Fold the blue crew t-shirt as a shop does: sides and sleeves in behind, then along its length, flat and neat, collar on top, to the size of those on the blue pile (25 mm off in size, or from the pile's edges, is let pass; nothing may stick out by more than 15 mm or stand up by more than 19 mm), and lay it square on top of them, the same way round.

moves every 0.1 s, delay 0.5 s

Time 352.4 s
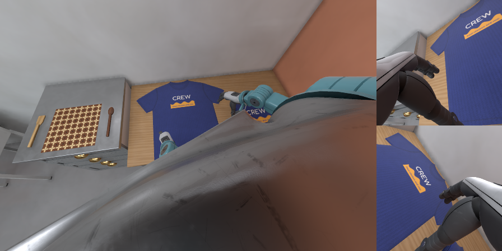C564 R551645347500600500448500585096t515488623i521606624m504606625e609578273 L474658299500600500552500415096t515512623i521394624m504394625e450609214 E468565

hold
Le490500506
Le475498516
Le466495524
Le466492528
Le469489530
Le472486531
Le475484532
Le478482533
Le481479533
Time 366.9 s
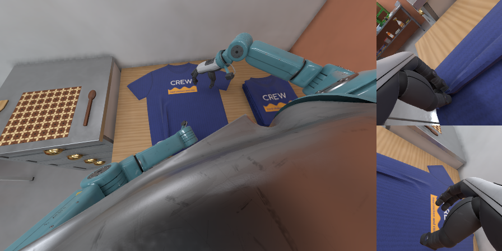C564 R517616361500600500407500538060t515509624i521584626m504584625e599567313 L471662292500600501599500514001t516465625i522450625m505449625e444594251 E468565

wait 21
L499497500
L498494499
L498491499
L498488498499499500500
L498486498e488490510
L496486497500501500500e482483518
L493486496500502500500e480481518
L492485494e481482515
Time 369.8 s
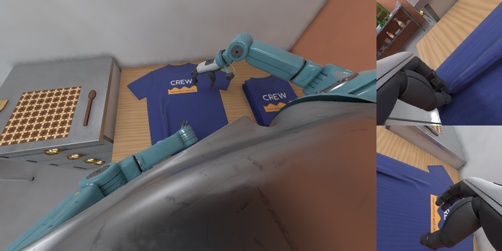C564 R517616361500600500407500538060t515509624i521584626m504584625e599567313 L470660292500600500599500514000t516465625i522450625m506449625e443594250 E468565

L492485493499502500500e482483513
L492485493e483484511
L492486493499502500500e485485509
L492487494e486486507
L492488495500502500500e488487506
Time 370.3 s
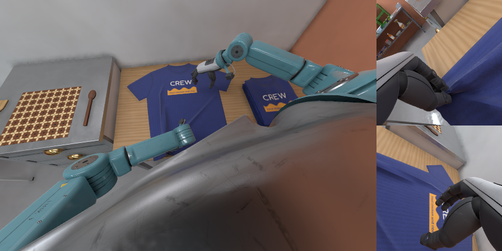C564 R517616361500600500407500538060t515509624i521584626m504584625e599567313 L468652290500600500599500513000t516465625i522450625m506449625e434586257 E468565

L493489495e489488505
L494490495e491490504
L495491496499501500500e493492503
Le496495502
hold
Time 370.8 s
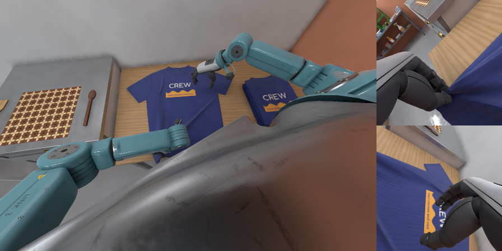C564 R517616361500600500407500538060t515509624i521584626m504584625e599567313 L464645287500600500600500509000t516465625i522450625m506449625e426578262 E468565

L500500500
hold
hold
hold
hold
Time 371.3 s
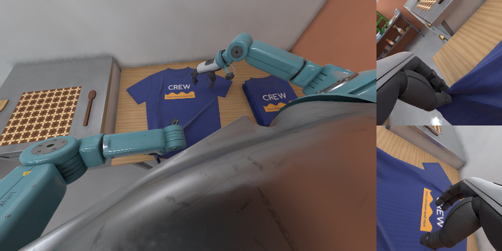C564 R517616361500600500407500538060t515509624i521584626m504584625e599567313 L462642285500600499600500508000t516465625i522450625m506449625e423575263 E468565

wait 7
B500499502
L500500501500501500500 B499499504
L500500502 B499498506
L500500502501502500500 B498497507
L500500503501502500500 B498496509
L500500503500502500500 B498496511
L500499504500503500500 B498495513
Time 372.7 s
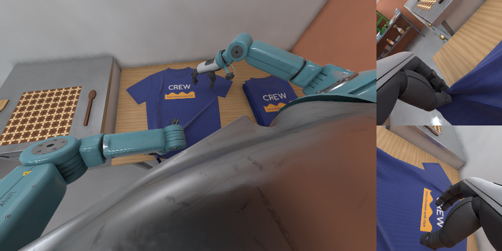C564 R517616361500600500407500538060t515509624i521584626m504584625e599567313 L462642285500600499600500507000t516465625i522450625m506449625e423575263 E468565

L499500504500504500500 B497495515
L500500504500504500500 B497494517
L500500505500503500500 B497493518
L500500506500504500500 B496493519
L501500506500504500500 B496493520
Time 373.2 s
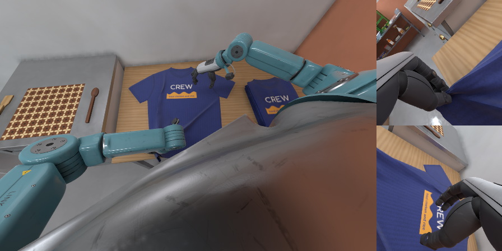C564 R517616361500600500407500538060t515509624i521584626m504584625e599567313 L461641287500600500600500503000t516465625i522450625m506449625e423574264 E468565

L501499505500504500500 B496492521
L500500505500505500500 B496492522
L500500506500505500500 B496491522
L500500506500505500500 B496491523
L501500507500505500500 B495491523
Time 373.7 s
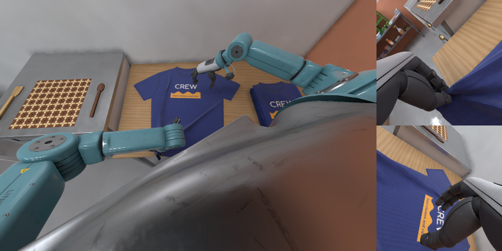C564 R517616361500600500407500538060t515509624i521584626m504584625e599567313 L461642289500600500600500496000t516465625i522450626m506449625e423573265 E468565

L501500507500505500500 B495491524
L501499506500505500500 B496491524
L501500506500505500500 B496492523
L501500506500505500500 B496492523
L501500506500505500500 B495492523
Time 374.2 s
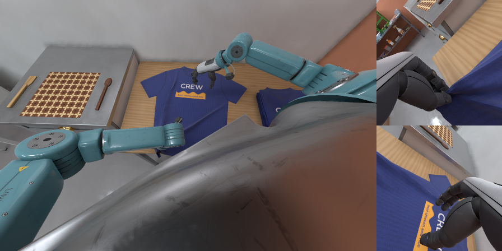C564 R517616361500600500407500538060t515509624i521584626m504584625e599567313 L462642293500600500599500487000t516465625i522450626m506449625e424571266 E468565

L501500506500504499500 B495492522
L501500505500504500500 B496492521
L501500505500504500500 B497492520
L502500505500504500500 B497493519
L501499505500504500500e501494504 B496493518
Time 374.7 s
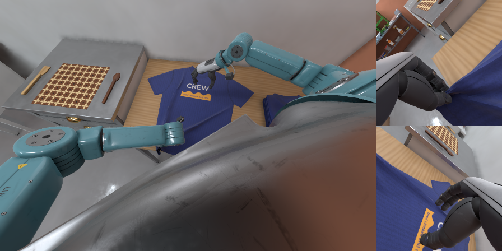C564 R517616361500600500407500538060t515509624i521584626m504584625e599567313 L462642296500600499598500478000t516465625i522450626m506449625e424570267 E468565

L501499504500503500500 B497494516
L501500503500503500500 B497494514
L501501504500503500500 B497495513
L501500503500503500500 B498496512
L501499502 B499497510
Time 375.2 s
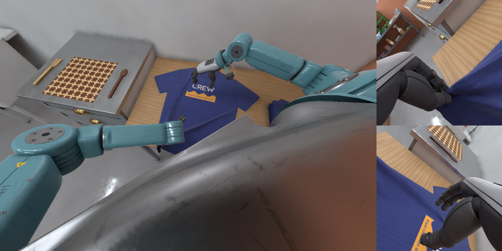C564 R517616361500600500407500538060t515509624i521584626m504584625e599567313 L463641299500600499596500471000t516465625i522450626m506449625e425568268 E468565

L500500502500501500500 B499497508
L500500502500501500500 B499498505
B499499503
hold
hold
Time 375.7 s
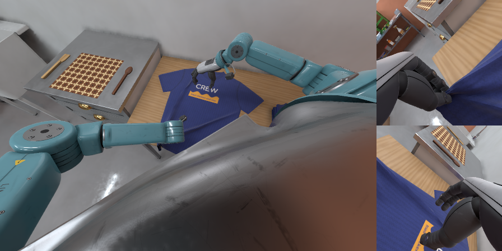C564 R517615361500600500407500538060t515509624i521584626m504584625e599567313 L464641300500600499594500467000t516465625i522450626m506449625e425567269 E468565

hold
hold
hold
L496501497
L493502495500501500500e491506494
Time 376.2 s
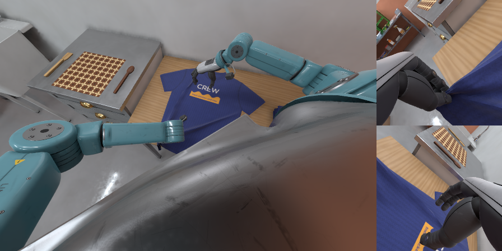C564 R517616361500600500407500538060t515509624i521584626m504584625e599567313 L464641301500600499594500466000t516465625i522450626m506449625e425566269 E468565

L490502493e487510490
L488502491500502500500e485512487
L487503490e484511486
L486504490500502500500e484507488
L485504489500502500500e484502490
L484504488500502500500e483499491
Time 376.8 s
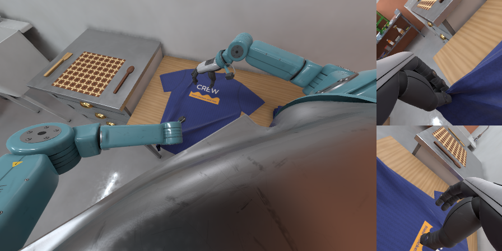C564 R517615361500600500407500538060t515509624i521584626m504584625e599567313 L461642299500600499594500465000t516465625i522450626m506449625e422569267 E468565

L483504488500502500500e483498491
L482504488500502500500e483498491
L482504487500502500500e483497490
L483504487500502500500
L483504488500502500500
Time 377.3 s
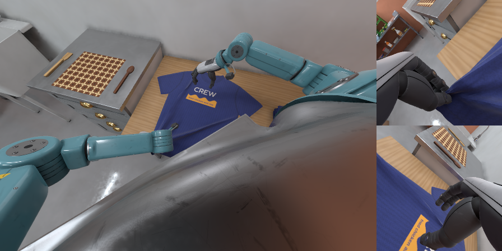C564 R517616361500600500407500538060t515509624i521584626m504584625e599567313 L454644293500600500592500462000t516465625i522450626m506449625e413572261 E468565

L483505488500502500500
L484504489500502500500
L486503489500502500500
L487503490500502500500e489495493
L488503491500502500500
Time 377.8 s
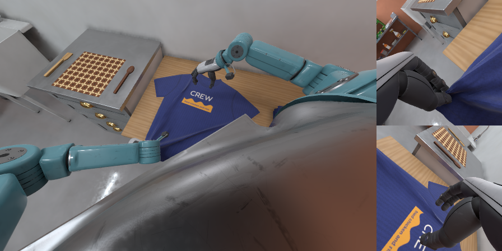C564 R517616361500600500407500538060t515509624i521584626m504584625e599567313 L444646287500600500591500458000t516465625i522450626m506449625e404570255 E468565

L489503493
L491502494500501500500
L495501496
hold
hold
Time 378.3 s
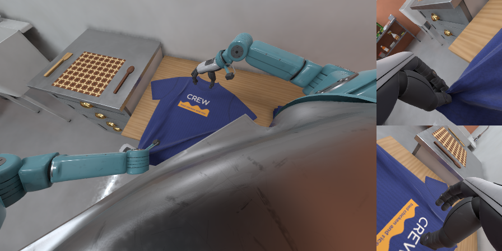C564 R517616361500600500407500538060t515509624i521584626m504584625e599567313 L437648282500600500589500455000t516465625i522450626m506449625e397569250 E468565

hold
hold
R500502500 L500499500
R500505500e500503501 Le498501502
R500508500e501506502 Le497503502
R500510500e501509502 Le496506502
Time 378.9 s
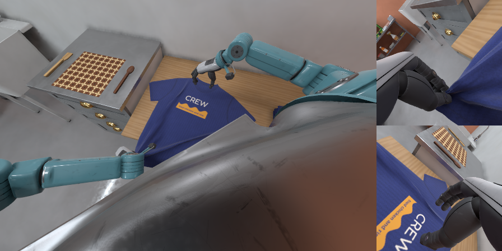C564 R517616361500600500407500538060t515509624i521584626m504584625e599567313 L435648280500600500589500454000t516465625i522450626m506449625e396568249 E468565

R500513500e501511502 Le495507502
R500516500e501513502 L500499500e494509503
R500518500e501515503 Le494511503
R500520500e501516503 Le494512504
R500521500e501517503 Le494513505
R500521500e501517503 Le494514505
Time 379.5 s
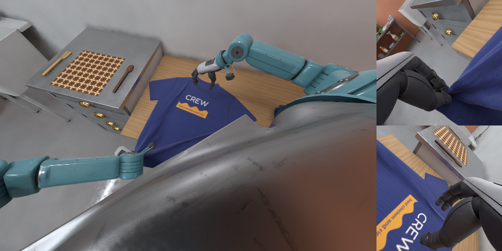C564 R517616360500600500407500538060t515509624i521584626m504584625e600567313 L435645279500600500589500454000t516465625i522450626m506449625e395567249 E468565

R500521500e501517503 Le494514505
R500521500e501516503 Le495514505
R500520499e501515503 Le495514505
R500518500e501514503 Le496513505
R500515500e501512503 L500501500e497511505
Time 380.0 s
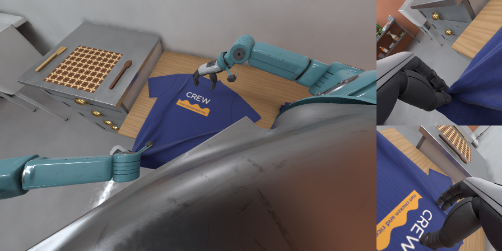C564 R519616358500600500407500538060t515509624i521584626m504584625e602566312 L436634277500600500589500454000t516465625i522450626m506449625e393563249 E468565

R500512500e501509502 Le497509505
R500510500e501506502 Le498508504
R500507500e501504502
R500504500e500502501
L500501500
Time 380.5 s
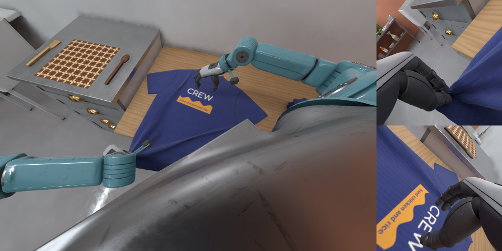C564 R520616356500600500407500538060t515509624i521584626m504584625e604563311 L438623274500600500589500454000t516465625i522450626m506449625e392559249 E468565

hold
hold
hold
hold
hold
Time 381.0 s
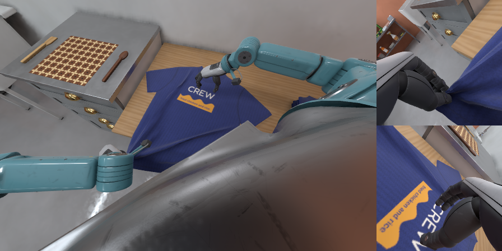C564 R521615354500600500407500538060t515509624i521584626m504584625e605560310 L439619273500600500589500454000t516465625i522450626m506449625e392557249 E468565

R497501509
R493501518501501500500
R490502524
R489502527502501499500
R488502531502501499500
R488503533502502499500
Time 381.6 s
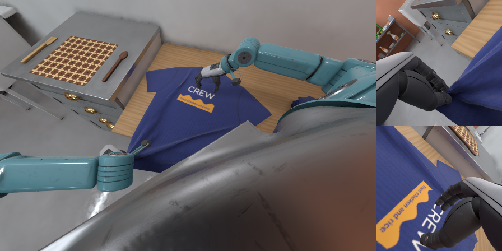C564 R521615356500600501407500538060t515509624i521584626m504584625e604561311 L439619273500600500589500454000t516465625i522450626m506449625e392558249 E468565

R487503535502502500500
R486503537503502500500
R485503539503502499500
R485503540503502499500
R485503539503502500500
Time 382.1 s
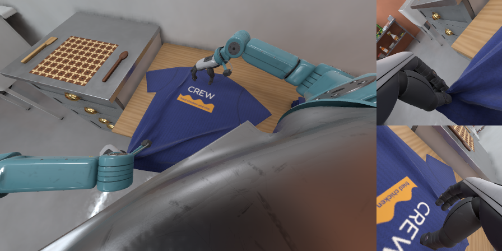C564 R515617371501600503408500540060t515509624i521584626m504584625e592570317 L439619273500600500589500454000t516465625i522450626m506449625e392558249 E468565

R486504538503502500500
R488505535503502499500
R489508530
R491513523502501500500
R493518517
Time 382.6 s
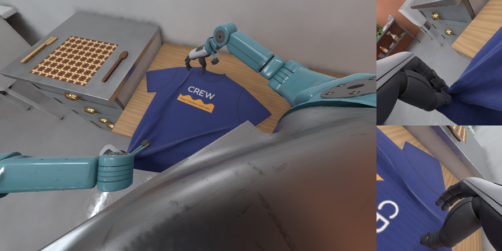C564 R507618391502600507410499543060t515509624i521584626m504584625e574574325 L439619273500600500589500454000t516465625i522450626m506449625e392558249 E468565

R496522512
R497521508
R499513503
R500504501
hold
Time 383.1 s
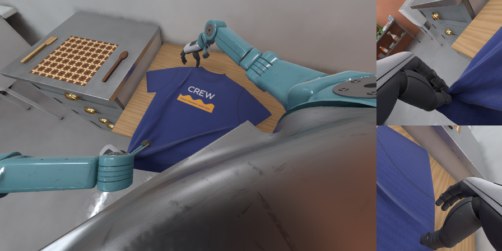C564 R502624406503600509410498544060t515509624i521584626m504584625e557571331 L439619273500600500589500454000t516465625i522450626m506449625e392558249 E468565

R500500500
hold
R500501499
R499503498
R498504497
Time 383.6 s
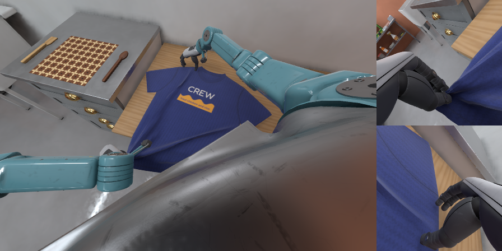C564 R501630408503599510410498544060t515509624i521584626m504584625e552571331 L439619273500600500589500454000t516465625i522450626m506449625e392558249 E468565

R498504496
R499504497
R500504498
R499503499
R500503500
R500502501
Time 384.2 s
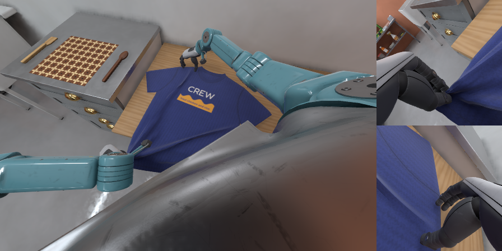C564 R500631407503599510410498544060t515509624i521584626m504584625e553572331 L439619273500600500589500454000t516465625i522450626m506449625e392558249 E468565

R500502500
R500503500
R500504500
R500504500
R500505500
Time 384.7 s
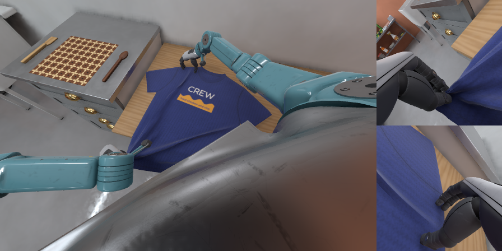C564 R500633406503599510410498544060t515509624i521584626m504584625e552573330 L439619273500600500589500454000t516465625i522450626m506449625e392558249 E468565

R500500500
hold
hold
hold
hold
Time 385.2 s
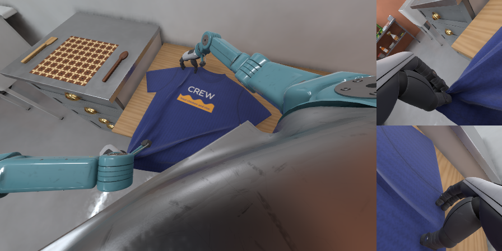C564 R500633407503599510411498545061t515509624i521584626m504584625e552573331 L439619273500600500589500454000t516465625i522450626m506449625e392558249 E468565

hold
hold
R500501500
R500503500
hold
R500503500
R501504500t500501500
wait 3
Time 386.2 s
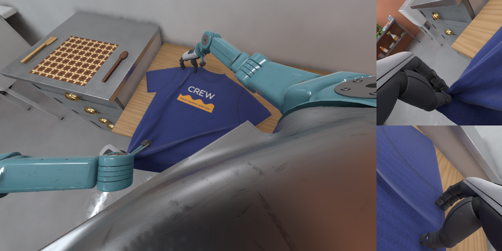C564 R500633407503599510410498545061t515509624i521584626m504584625e552573331 L439619273500600500589500454000t516465625i522450626m506449625e392558249 E468565

hold
Rt499502500
Rt500506500i500495500m500495500
R500504500t500505500
Rt500505500i500495500m500495500
Rt500505500i500495500m500495500
Ri500495500m500495500
Rt500505500i500495500m500495500
R501505499t500505500i500494500m500495500
Rt500505500i500494500m500495500
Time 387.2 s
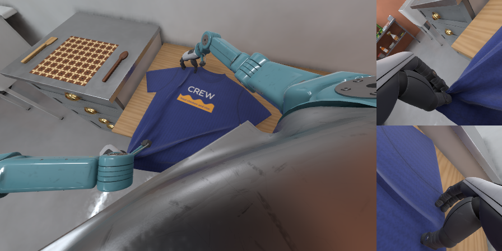C564 R500633407503599510411498545055t515510624i521580626m504580625e551573331 L439619273500600500589500454000t516465625i522450626m506449625e392558249 E468565

Rt501505500i500494500m500495500
R500504500t501506500i500494500m500495500
Ri500494500m500495500
R500505500t501506500i500494500m500495500
Rt501506500i500493500m500495500
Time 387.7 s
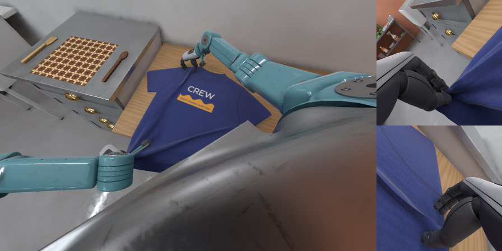C564 R500633407503599510410498545045t514513624i521573626m504572625e552573331 L439619273500600500589500454000t516465625i522450626m506449625e392558249 E468565

R501505499t500506500i500493499m500495500
Rt500506500i500493499m500495500
Rt500507500i500494500m500495500
Rt501507500i500495500m500495500
Rt501508500i500494500m500495500
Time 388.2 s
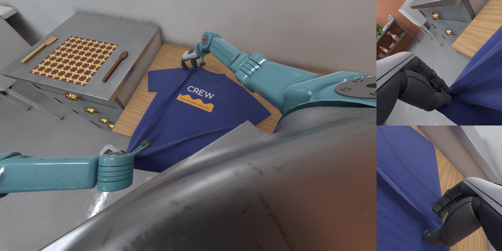C564 R500633407503599510410498545033t515517624i521565626m504564625e551573331 L439619273500600500589500454000t516465625i522450626m506449625e392558249 E468565

R500504500t501508500i500494500m500495500
Rt501508500i500494500m500495500
Rt500509500i500493499m500495500
R501505499t500509499i500493498m500495500
Rt500507499m500495499
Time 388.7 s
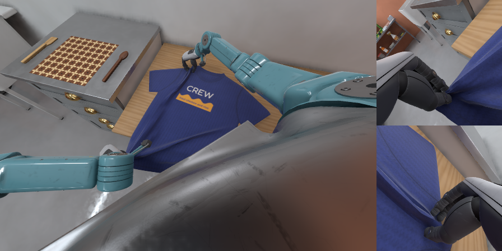C564 R500633407503599510411498545019t514522625i521556626m504556625e552573331 L439619273500600500589500454000t516465625i522450626m506449625e392558249 E468565

Rt502518495i499489496m500495498
Rt504531488i497481491m501492495
Rt506541481i496475486m501489493
hold
Rm500488493
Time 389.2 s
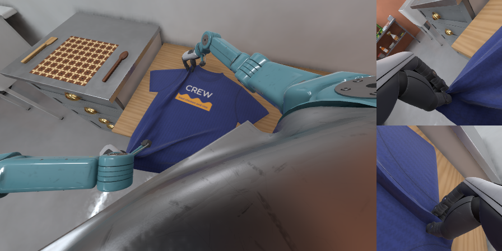C564 R500633407503599510411498545005t514529625i521549625m504549626e552573331 L439619273500600500589500454000t516465625i522450626m506449625e392558249 E468565

Rt506541481
Rm501487493
hold
hold
Rt506541480
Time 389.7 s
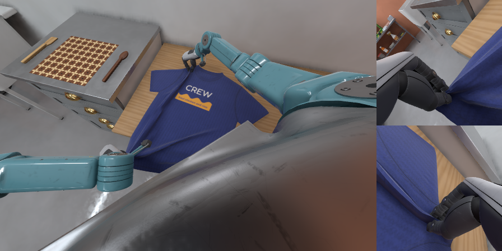C564 R500633407503599510411498545001t514531625i521547624m504548625e552573331 L439619273500600500589500454000t516465625i522450626m506449625e392558249 E468565

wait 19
R500498501
R500496501
R501491501
R501487500
R501484501
R501484502
R500484502
R501486501
R501488501
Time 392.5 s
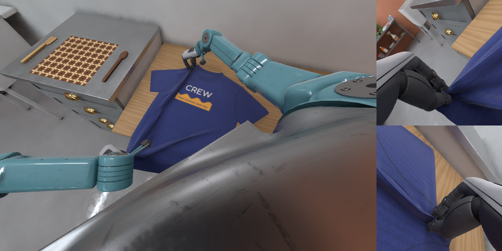C564 R501630407503599510410498544001t514531625i521547624m504548626e554572331 L439619273500600500589500454000t516465625i522450626m506449625e392558249 E468565

R500490501
R500494501
R500498500m501486492
R500500500
hold
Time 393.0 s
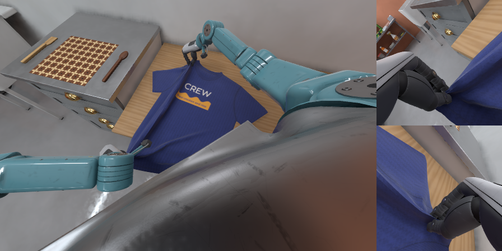C564 R501622407503599510410498545001t514531625i521547624m504548626e556570332 L439619273500600500589500454000t516465625i522450626m506449625e392558249 E468565

hold
R500498500t506542480 L500498500
R500494500e498495499 L500494500e500500495
R500488500e496488498 L500489500e500496492
R500482499e494482497 L500484500e501488491
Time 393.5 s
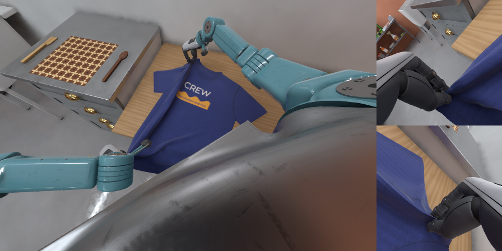C564 R501621407503599510410498545001t514531625i521547624m504548626e556570332 L439619273500600500589500454000t516465625i522450626m506449625e392558249 E468565

R500478500e494478497 L500479500e501483491
R500475500e495476497 L500474500e501482491
R500475500e495476498 L500475499e501483491
R500478500e495477497 L500478499e501483492
R500480500e495477498 L500480500e501483493
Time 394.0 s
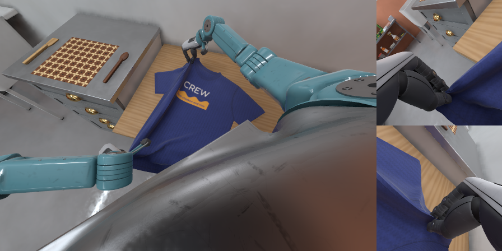C564 R500620409502599510410498544001t514531625i521547624m504548626e554570332 L438619274500600500589500454000t516465625i522450626m506449625e391559247 E468565

R500481500e495477498 L500481500e502484493
R500480500e495477498 L500480500e502483493
R500480500e495476498 L500481500e501483493
R500479500e495476498 L500480500e501483493
R500481500e495476498 L499480500e501482493
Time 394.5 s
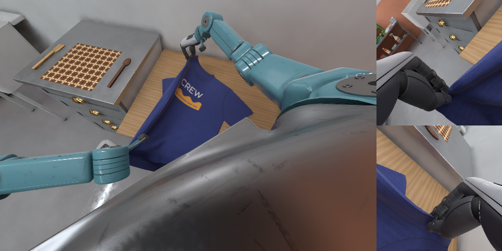C564 R498618411503599510410498544001t514531625i521547624m504548626e550568334 L436617277500600500589500454000t516465625i522450626m506449625e390561246 E468565

R500480500e495475498 L499480500e501482494
R500479501e495475498 L500479500e502482494
R500480500e495475499 L501480500e502483495
R500480500e495475499 L500480500e502482495
R500480500e495475499 L500480500e501482495
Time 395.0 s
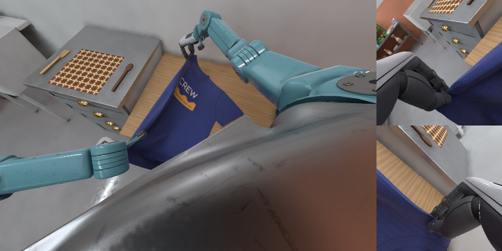C564 R497618414503599510410498544001t514531625i521547624m504548626e546566335 L435618279500600500589500454000t516465625i522450626m506449625e389563244 E468565

R500480500e495475499 L500479500e501482495
R500481500e495475499 L500480500e501482495
R500480500e495475499 L500481500e501482496
R500481500e494474499 L500481500e501482496
R500484500e492472500 L500483500e501482496
